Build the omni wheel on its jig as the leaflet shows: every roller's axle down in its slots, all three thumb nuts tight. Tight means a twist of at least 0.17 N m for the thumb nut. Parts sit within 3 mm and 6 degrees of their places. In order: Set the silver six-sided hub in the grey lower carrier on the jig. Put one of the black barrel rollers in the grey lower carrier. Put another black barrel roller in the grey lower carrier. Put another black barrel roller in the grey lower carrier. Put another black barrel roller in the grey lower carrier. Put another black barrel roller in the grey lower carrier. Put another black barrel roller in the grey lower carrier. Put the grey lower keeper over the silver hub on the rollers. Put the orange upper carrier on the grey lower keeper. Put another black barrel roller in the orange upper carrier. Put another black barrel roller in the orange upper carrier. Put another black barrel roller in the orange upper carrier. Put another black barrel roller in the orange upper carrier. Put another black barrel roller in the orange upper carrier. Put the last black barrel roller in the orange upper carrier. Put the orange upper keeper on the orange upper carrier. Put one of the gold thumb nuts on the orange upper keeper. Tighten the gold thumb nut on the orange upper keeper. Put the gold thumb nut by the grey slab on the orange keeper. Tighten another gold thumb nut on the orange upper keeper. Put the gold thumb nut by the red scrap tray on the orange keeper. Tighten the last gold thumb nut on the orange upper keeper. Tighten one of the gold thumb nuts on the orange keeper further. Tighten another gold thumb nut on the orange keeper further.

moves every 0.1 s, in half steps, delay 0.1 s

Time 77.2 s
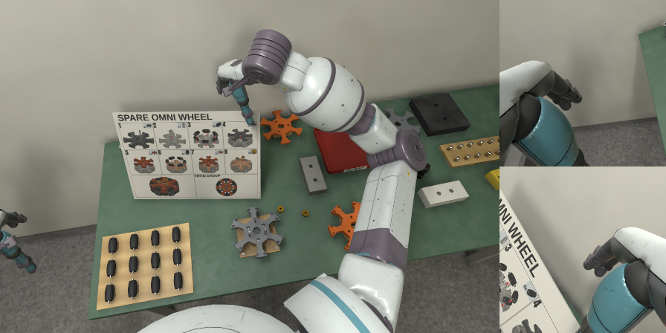C559 R484660395500600500444500583119t521486652i530630654m506630655e592672358 L353683303500600500555500416119t522514652i530370654m506370654e338685186

hold
Li499500500m500502500
Li497500500m500524498
Li495500500m500554482
Li494500499m502565454
Li495500499m503545450
Li497498499m502518466
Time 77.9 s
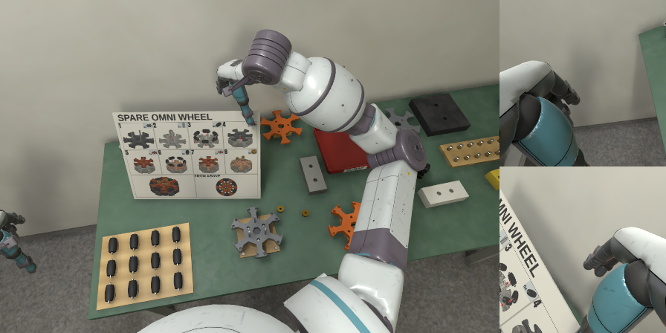C559 R484660395500600500444500583119t521486652i530630654m506630655e592672358 L353683303500600500555500416094t522514652i525372654m506427632e338685186

hold
Lm500502492
Li500501500m500500494
L502502508500504500500t500497501i500505501m500500496
L507502520502510500500t500493501i500507501
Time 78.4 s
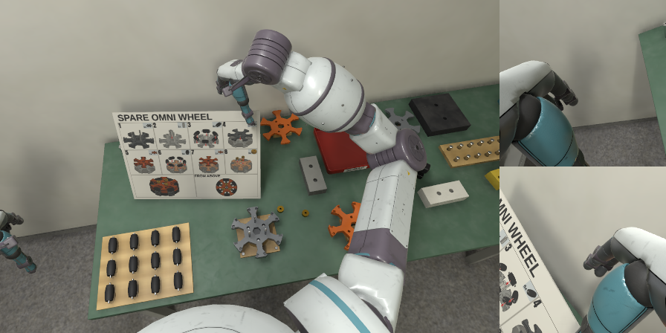C559 R484660395500600500444500583119t521486652i530630654m506630655e592672358 L353683303500600500555500416085t522514652i522372653m508446594e338685186

L512504539502516500500t500490501i500509501
L515506553502522502500t500490500i500510500
L518510565502530502500t500490500i500510500
L519510575504536502500t499490500i499509500
L521510581506538502500t499490500i499510500
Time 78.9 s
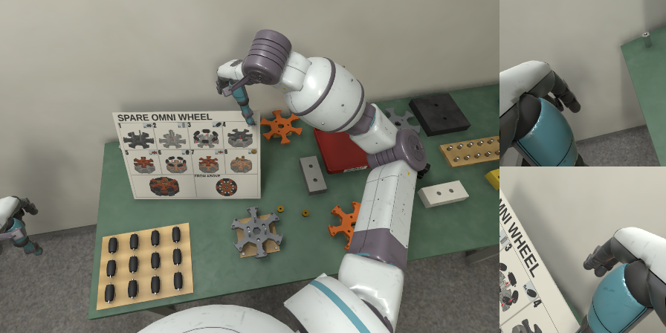C559 R484660395500600500444500583119t521486652i530630654m506630655e592672358 L357685316499600501537501407061t522498653i522388654m508446593e339689198

L523510584506538504500t500489500i500510500
L523512586504538504500t500489500i500511500
L523512586504538504500t500489500i500510500
L523512586506538504500t500490500i501511500
L525510586506538504500t500491500i501511500
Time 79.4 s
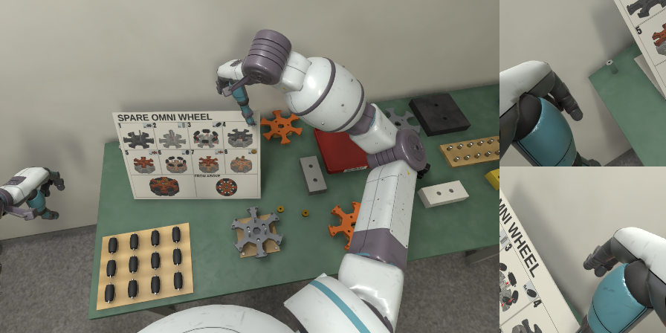C559 R484660395500600500444500583119t521486652i530630654m506630655e592672358 L362688337497600504505504400038t521483653i521403654m508446593e342692214

L523510586504538504500t500491500i500504500
L523512586504538504500t500498500i500504500
L523510586506538504500t500497500i500502500
L525512586504538506500t501500500i500501500
L525510586504538506500t501490498i501509498m500500498
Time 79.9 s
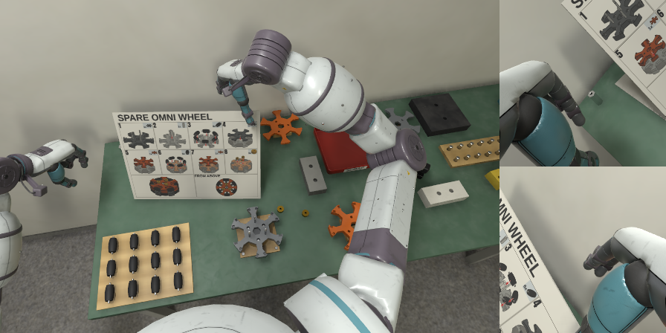C559 R484660395500600500444500583119t521486652i530630654m506630655e592672358 L369691360496600508470507405024t521474653i522413655m508446593e348693234

L525510586504538506500t500499500i500501500m501500500
L523512584504538506500t500495499i500504499m501500500
L523514584504538506500t501487498i502512498m500500497
L521524577504538508500t500501501i500497501m499500501
L520538569504538508500
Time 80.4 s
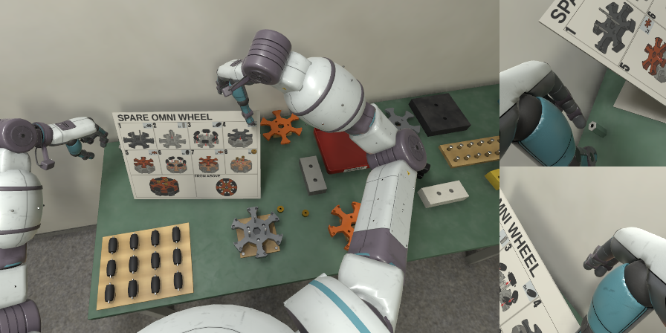C559 R484660395500600500444500583119t521486652i530630654m506630655e592672358 L375694383494599512438506422011t522464652i523421653m509446591e358688257

L515546553502532508500m500500502
L510548537502524506500
L505540520502516504500e515498519
L503532510502510502500
L500516504502506502500
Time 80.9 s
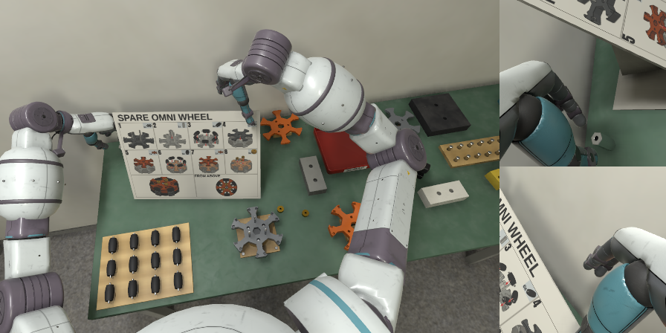C559 R484660395500600500444500583119t521486652i530630654m506630655e592672358 L379705396493599515419503441019t521469654i523414655m509446593e368686270

L502508502
hold
hold
L500504500
L504520508
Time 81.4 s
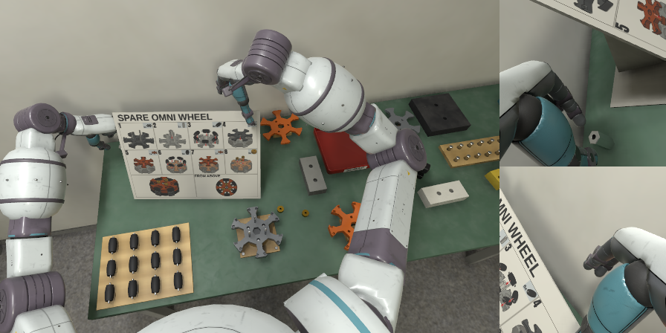C559 R484660395500600500444500583119t521486652i530630654m506630655e592672358 L379707397492598516418503443019t521470654i523414655m509446593e368686271

L509538517t500496500i500502500
L509546517t500493500i500505500
L504542508i500505500
L500524500t500494500i500506500
L500508498t500495500i501506500
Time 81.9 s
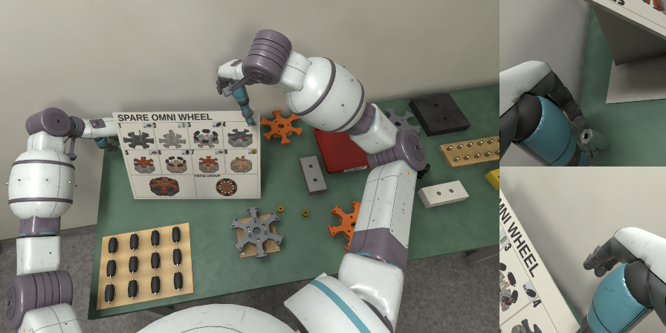C559 R484660395500600500444500583119t521486652i530630654m506630655e592672358 L380717399492598516418503443011t522463654i523418655m509446593e371690272

Lt500495500i501506500
Lt500498499i500503499
Lt500495498i500505498m500500497
Lm500501496
Lt501493498i501506499m500500496
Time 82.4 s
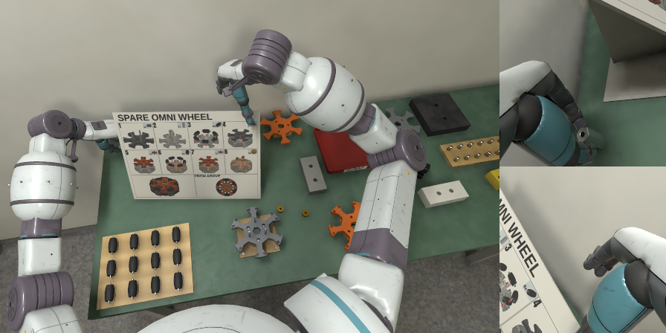C559 R484660395500600500444500583119t521486652i530630654m506630655e592672358 L380717399492598516418503443007t521461654i523422655m509446592e371690272

Lm500500496
Lm500500496
Lm500500496
L500496500t501494499i501506498m500500496
L496474496m500500497
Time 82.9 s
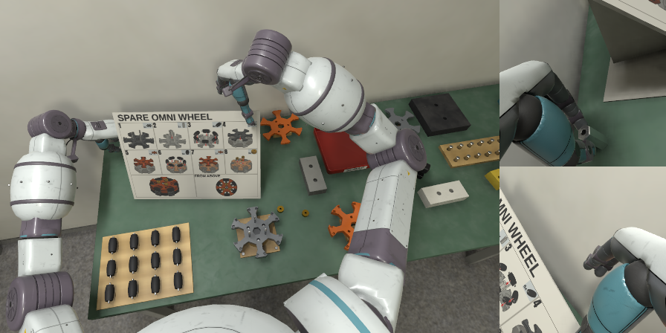C559 R484660395500600500444500583119t521486652i530630654m506630655e592672358 L380717399492598516418503443005t522459653i524423655m509446585e371690272

L493450486500498500500m500499497
L493436455498492500500
L497438424498484500500
L503454394500476500500e434526402
L510474372498470498500e431534382
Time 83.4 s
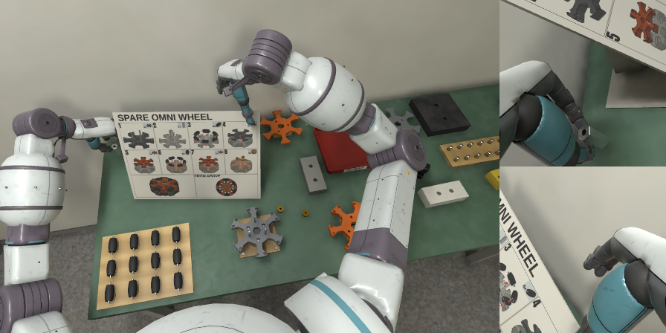C559 R484660395500600500444500583119t521486652i530630654m506630655e592672358 L379704388490598515423502437005t522460653i524423655m509445581e361691259

L512484363498468498500
L515486363498468498500
L514486365498468498500
L514486365498468498500
L514486365498468498500
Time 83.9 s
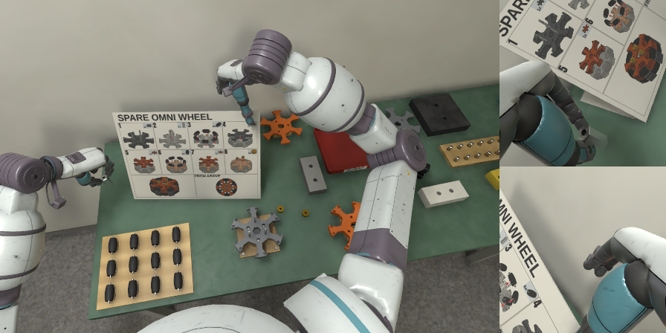C559 R484660395500600500444500583119t521486652i530630654m506630655e592672358 L382699355487598512442502418005t522460653i524423655m509445581e349697232

L514486365498468498500
L514488371498470498500
L511488384498474500500
L509490412498480500500
L506494442498486500500e491482449
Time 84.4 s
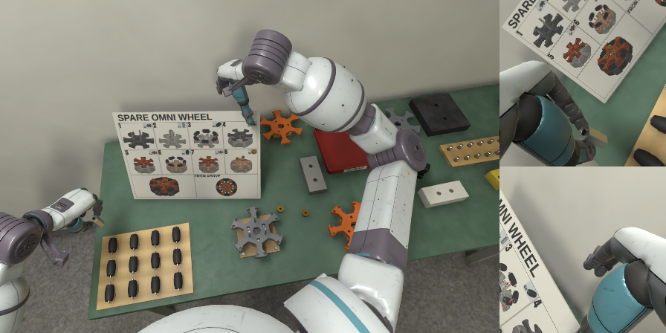C559 R484660395500600500444500583119t521486652i530630654m506630655e592672358 L385696321484598509467503406005t522460653i524423655m509445581e342697203

L504500470498492498500
hold
hold
L500500502498500500500
L500498500
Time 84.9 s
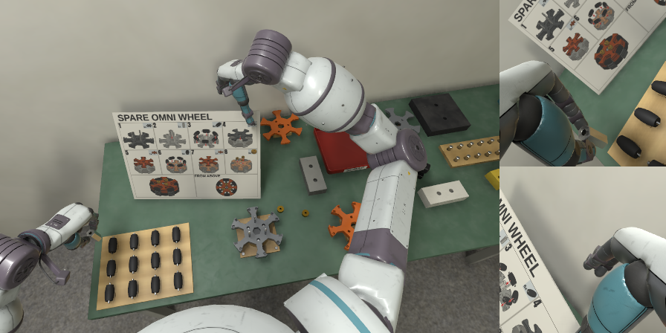C559 R484660395500600500444500583119t521486652i530630654m506630655e592672358 L386695313484598508473503404005t522460653i524423655m509445581e341695195

hold
hold
hold
R500494500e506490498 L500494500
R500478498e508470496 L500480500e506494506
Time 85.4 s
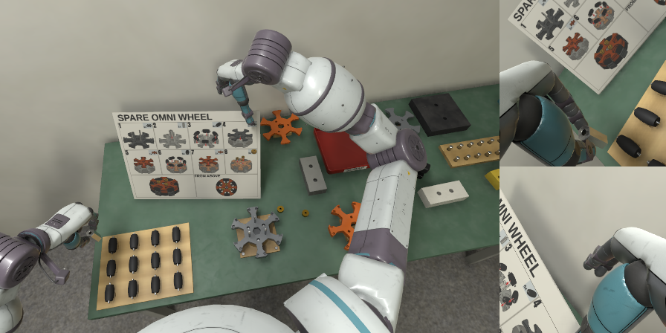C559 R484660395500600500444500583119t521486652i530630654m506630655e592671358 L386694313484598507473502404005t522460653i524423655m509445581e341694196

R502460498e510450495 L500462500e509486509
R502450498e508444495 L500452500e511476509
R500452500e508444493 L500452498500500502500e510470507
R498464500e508452493 L500462500e510472503
R498482502e508468495 L500480502e508484500
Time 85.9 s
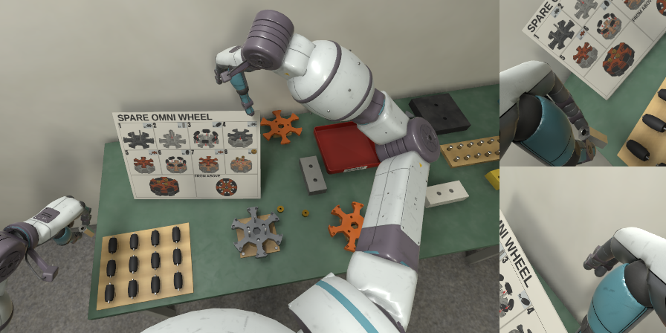C559 R484648395500600500444500583119t521486652i530630654m506630655e594657357 L386683313483598507473503404005t522460653i524423655m509445581e343688198

Le506500500
hold
L500500500
hold
hold
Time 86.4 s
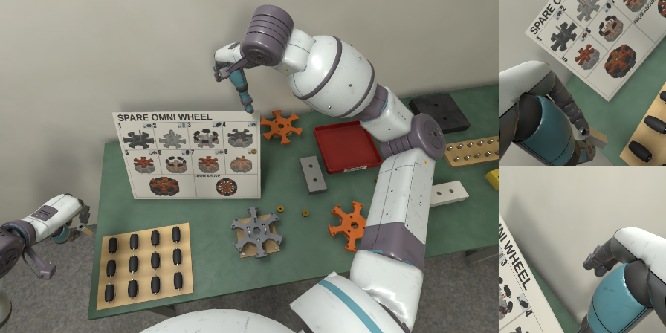C559 R484648395500600500444500583119t521486652i530630654m506630655e595655356 L386683313483598507473502404005t522460653i524423655m509445581e344688198

B498499499
B493495496
R502500500 Lt502494499i500505499 B484489491
L504496498500500500500 B475482486
B466476482
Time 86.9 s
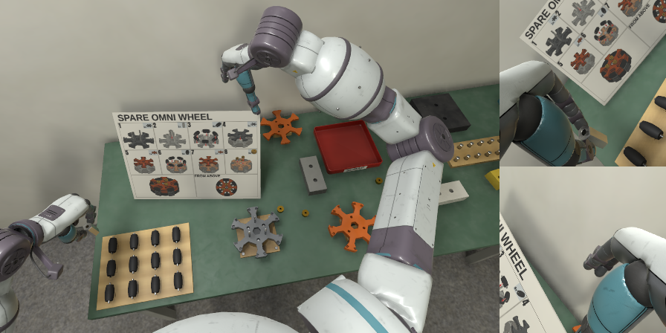C559 R495649393501600500446501584119t521486652i530630654m506630655e605655352 L394683314484598507471502404005t522459653i523423655m509445581e351688199

B460472479
B455469476
B452467474
B450466473
B450466473
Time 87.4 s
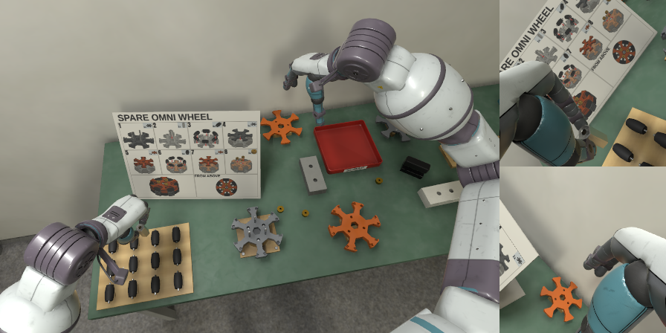C559 R535648384500600500453500588119t521486652i530630654m506630655e636655336 L428683312484598509463502407005t523459653i523422655m509445581e372688201

B453467474
L500500500 B457470476
B462474479
B469479483
B477484488
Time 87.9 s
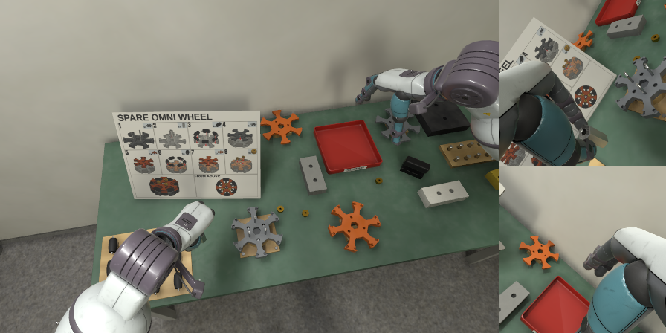C559 R577648369500600500461500592119t521486652i530630654m506630655e675655312 L465682308485598510455502411005t523459653i523422655m509445581e400688203

B486490492
hold
hold
hold
hold
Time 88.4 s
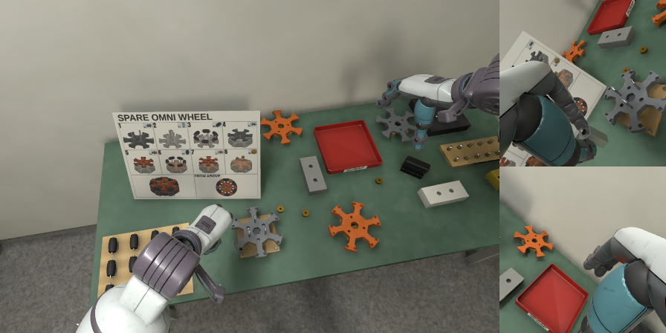C559 R586648366500600500463500593119t521486652i530630654m506630655e686655305 L472683307485598510454502411005t523459653i523422655m509445581e408688203

hold
hold
Lt500495498
hold
hold
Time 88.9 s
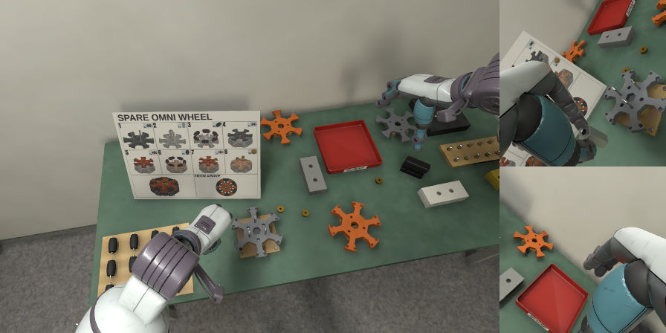C559 R586648366500600500463500593119t521486652i530630654m506630655e686655305 L472683307485598510454502411005t523459653i523423655m509445581e407688203

hold
L504500501
L520504511500496500500
L540508522500492500500
L568512536500488500500
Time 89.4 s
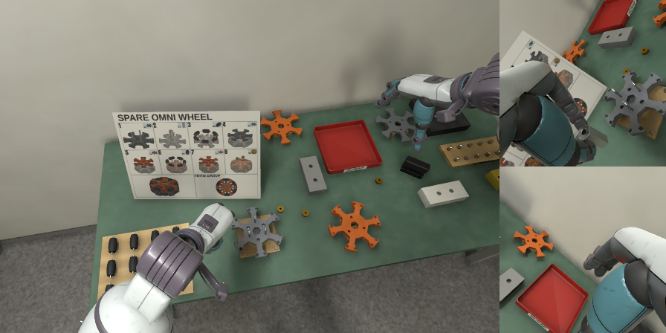C559 R586648366500600500463500593119t521486652i530630654m506630655e685655305 L476684309485598510456502410005t523459653i523423655m509445581e410689207

L586516546500484500500
L590524549500484500500
L583530544502486500500
L559532532502490500500
L535528517502494500500
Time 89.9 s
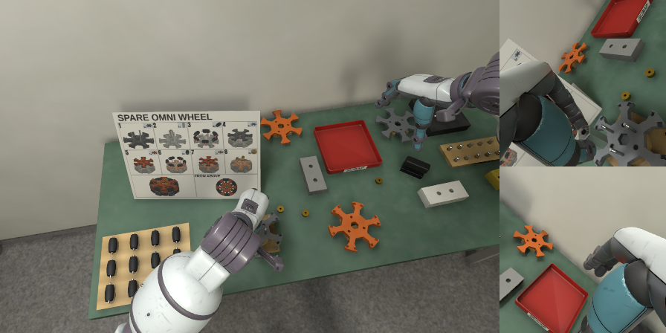C559 R586648366500600500463500593119t521486652i530630654m506630655e685655305 L496689319484598508467502406005t523459653i523423655m509445581e420695226

L513518506
hold
L500500500
hold
hold
L500502500500510500500
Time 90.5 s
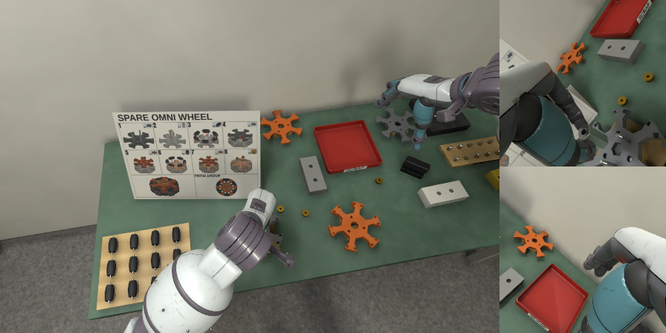C559 R586648366500600500463500593119t521486652i530630654m506630655e685655305 L499692321484598508469503405005t523459653i523423655m509445581e424697228

L498504500498520498500t499495499i501506498
L496506503495532497500
L496508503495544497500
L497510505497552496500
L497510505497556494500
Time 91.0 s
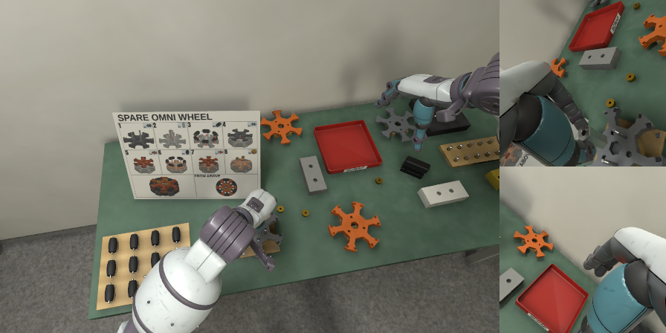C559 R586648366500600500463500593119t521486652i530630654m506630655e686655305 L499694321488599509444501417005t521460653i524423654m509445581e422697226

L495508505497556494500
L495510505497556496500
L497510505499552496500
L499508504499544496500
L498506502500532498500
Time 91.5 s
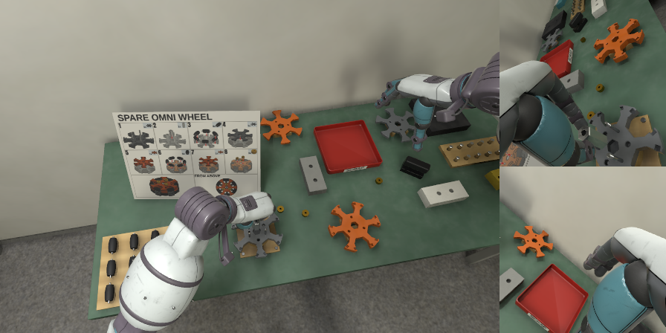C559 R586648366500600500463500593119t521486652i530630654m506630655e686655305 L498697322497599512412503453005t521460653i524423654m509445581e421696225

L498502500500522500500
L500502500500512500500
Lt502494499
hold
hold
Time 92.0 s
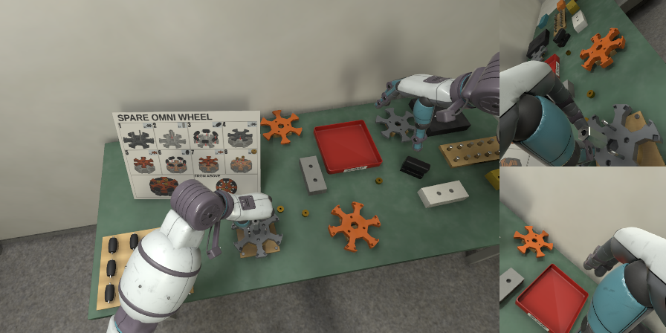C559 R586648366500600500463500593119t521486652i530630654m506630655e685655305 L498697323499599513406503466005t522460653i524423654m509445581e422696226

L500512500498494498500
L502526500495488497500
L502532500498490498500
L500528500
L500518500
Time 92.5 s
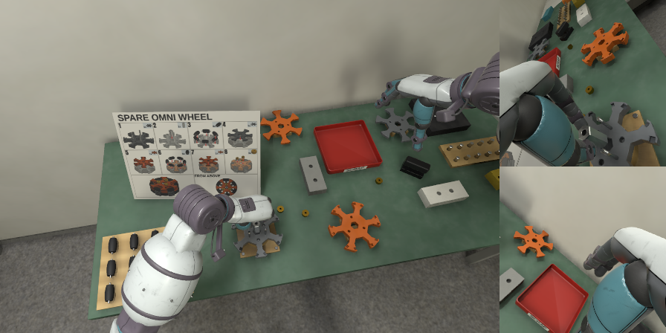C559 R586648366500600500463500593119t521486652i530630654m506630655e685655305 L498703323500599511408504461005t522460653i524423654m509445581e422699224

hold
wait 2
L498502500
L498506502
L498510502
L498512502
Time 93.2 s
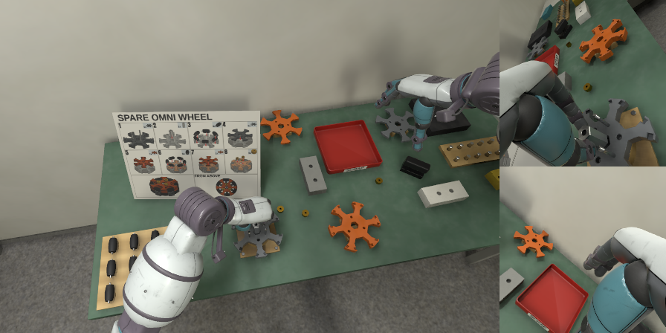C559 R586648366500600500463500593119t521486652i530630654m506630655e685655305 L498705323500599511408504461005t522460653i524423654m509445581e422700223

L498512502
L500512502
L500510500
L500510500
L500510500t499496499i500503500
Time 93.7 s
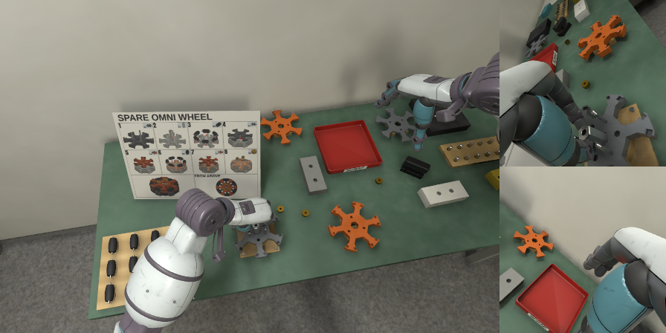C559 R586648366500600500463500593119t521486652i530630654m506630655e685655305 L498708323500599511408504461003t522458653i524425654m509445581e422701223

L500508500t499500500i500500501m500500501
Li500501500m500500502
Lt501499500i500502500m500500503
hold
hold
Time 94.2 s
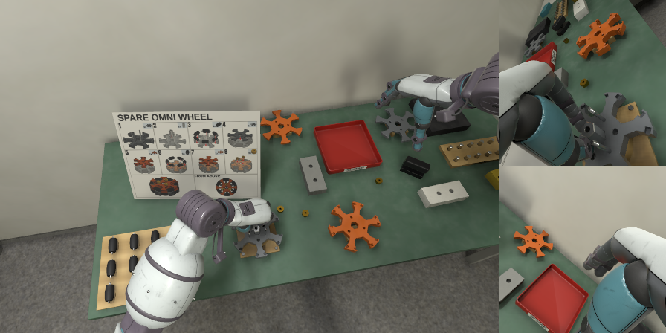C559 R586648366500600500463500593119t521486652i530630654m506630655e685655305 L498709323500599511408504461000t521456653i524426655m509445583e423701222

Lt500501500i500500499m500500499
Li500499500
Lt500501500i500499500
Lt500501500i500499500m500500499
Lt500502500i500498500
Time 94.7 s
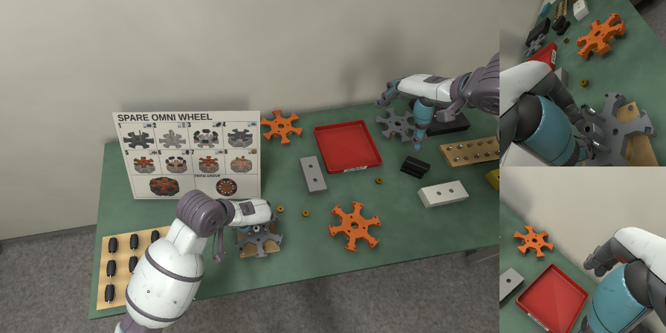C559 R586648366500600500463500593119t521486652i530630654m506630655e685655305 L498709323500599511408504461002t521457653i524425655m509445583e423701222

Lt500504500i499496500
Lt500507500i499494500m500500503
Lt500507500i499495500m500499504
Lm500498505
Lm500500503
